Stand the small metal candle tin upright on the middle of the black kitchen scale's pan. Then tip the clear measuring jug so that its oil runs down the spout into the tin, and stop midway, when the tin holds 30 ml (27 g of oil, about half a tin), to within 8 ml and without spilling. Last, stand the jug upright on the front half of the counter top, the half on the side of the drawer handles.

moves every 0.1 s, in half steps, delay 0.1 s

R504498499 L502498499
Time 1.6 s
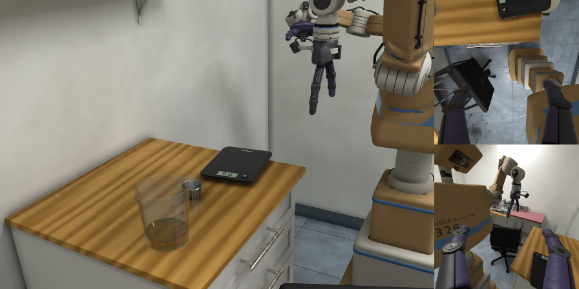C524 R568567602504507400400497496126t500426646i500574647e628569672 L559589509500600500550500587127t500575646i500426647e583505454

L500496500502500501500
L490494501507498504500
L472488503517496508500
L452480504528494513500e504526460
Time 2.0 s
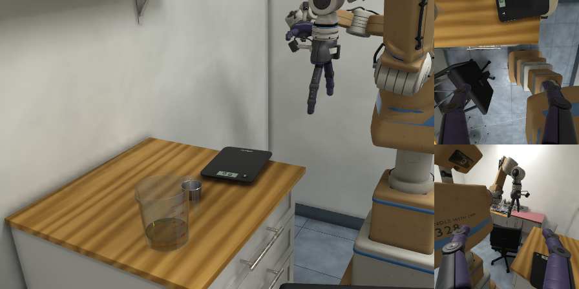C524 R568567603504507400400497496126t500426646i500574647e628569672 L558589509499600502549499587127t500575646i500426647e583506453

L430472502537492521500e508538442
L412468494544488528500e505556431
L399468485547486531500e497572424
L390472473546486533500e490588424
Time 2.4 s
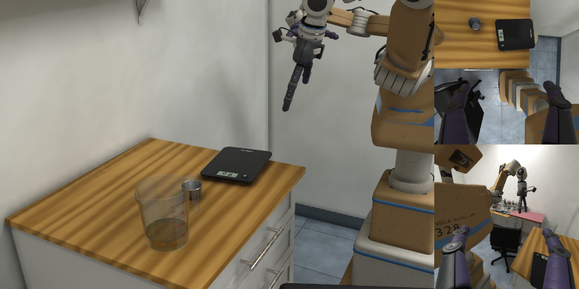C524 R568567603504507400400497496126t500426646i500574647e628569672 L540583510483594531545479587127t500575646i500426647e584514440

L383482464540486535500e480600431
L382498460534486537500e466612441
R502496499 L387518463525486533500e453616454
L398538475514490529500e442612474
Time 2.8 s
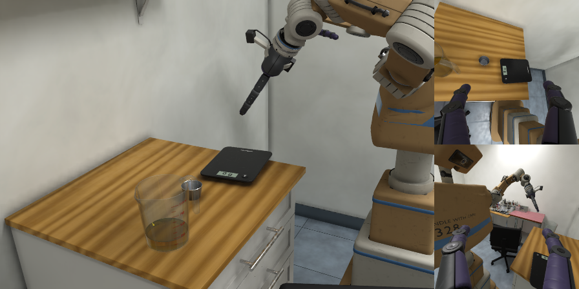C524 R568567602504507400400497496126t500426646i500574647e628569672 L515580503459575553543465583127t500575646i500426647e580536425

L411554492503496526500e431602495
L422560510492500525500e424590510
L434562525484504525500e420574525
L447556535477508523500e424560534
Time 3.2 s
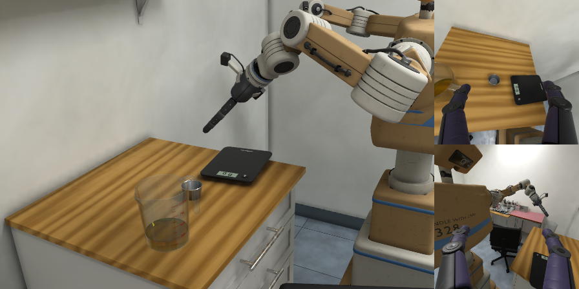C524 R568567602504507400400497496126t500426646i500574647e628569672 L495592503447566553548471583127t500575646i500426647e567557423

L460544535475512521500e430544541
Re498498499 L469534533476512519500e442530540
L477524529479510516500e449520536
L485512522483506513500e462512529
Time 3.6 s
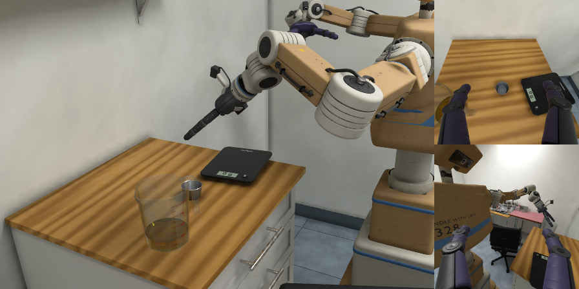C524 R568567602504507400400497496126t500426646i500574647e628569672 L487601510442567547558492581127t500575646i500426647e553566430

L495506514489504507500e476506519
Le488502509
hold
hold
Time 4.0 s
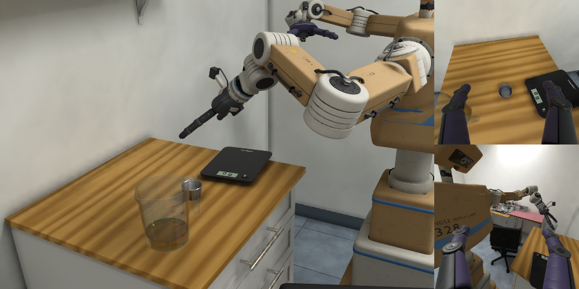C524 R568567602504507400400497496126t500426646i500574647e628569672 L485603512441567545560500580127t500575646i500426647e549567434

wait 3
L504496501
L506494500
hold
hold
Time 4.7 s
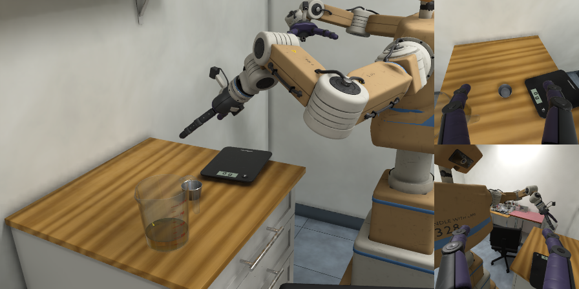C524 R568567602504507400400497496126t500426646i500574647e628569672 L485603512441567545560500580127t500575646i500426647e549567434

hold
L504506499498498499500t500489500i500511500
L504520499497496495500t500488500i500512500
L505542495493492489500t500489500i500511500
L504560493490488484500t500492499i500510499
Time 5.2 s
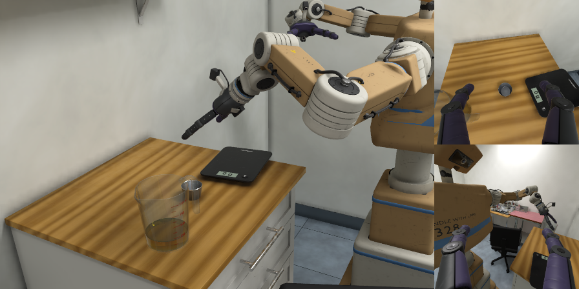C524 R568567602504507400400497496126t500426646i500574647e628569672 L485605511441569543559500581115t500566647i500435647e548568434

L506576490486484479500t500494500i500511500
L504584491484484477500t500495500i500510500
L498588494487486481500t500494500i500505500e470520535
L492578500490488486500t500498500i500505500
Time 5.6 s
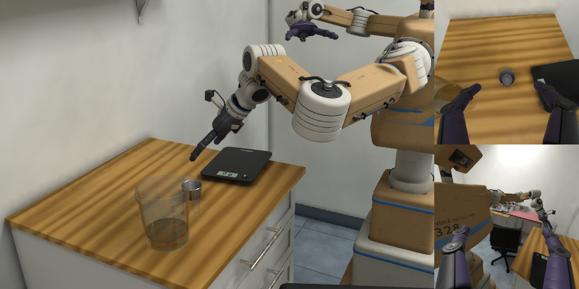C524 R568567602504507400400497496126t500426646i500574647e628569672 L486621509448580531551499586094t500557646i500447647e543572440

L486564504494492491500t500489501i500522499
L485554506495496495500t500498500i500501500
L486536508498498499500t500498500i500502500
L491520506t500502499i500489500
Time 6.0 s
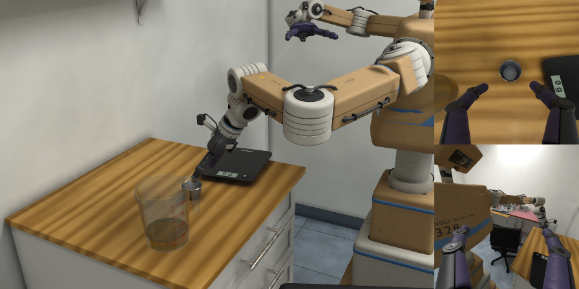C524 R568567602504507400400497496126t500426646i500574647e628569672 L483635509453585524545500589075t500550647i500459647e539576445

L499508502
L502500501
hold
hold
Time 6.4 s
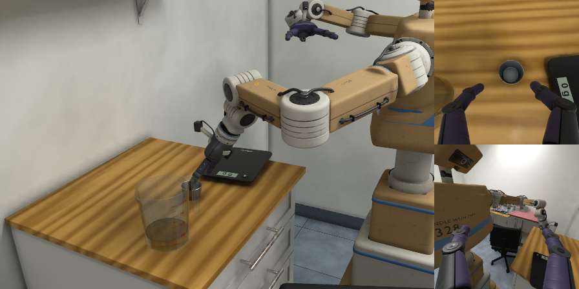C524 R568567602504507400400497496126t500426646i500574647e628569672 L481640510453585523545500589084t500551646i500450647e538577446

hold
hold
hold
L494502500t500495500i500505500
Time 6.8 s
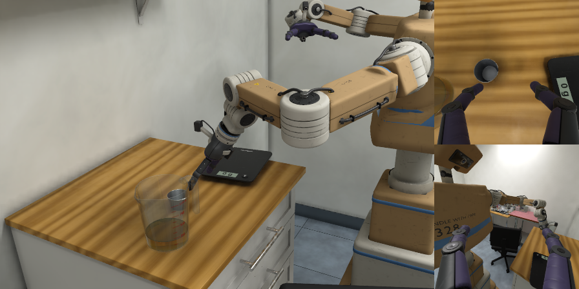C524 R568567602504507400400497496126t500426646i500574647e628569672 L481640510453585523545500589085t500551646i500450647e538577447

L484512500
L474526503t500498500i500501500
L468534504t500493500i500509500
L469538506t500499500i500501500
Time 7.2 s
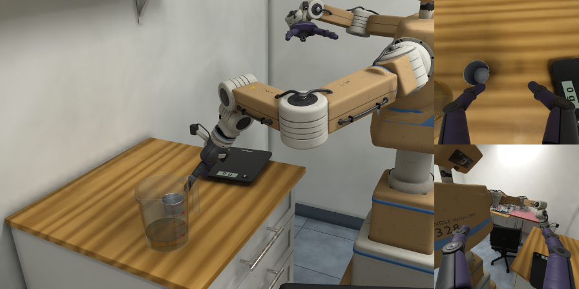C524 R568567602504507400400497496126t500426646i500574647e628569672 L477643510453585523545500589077t500547646i500453647e537579448

L475536509502500501500t500495500i500512499
L483528506t500502500i500498500
L493516504
L499506502
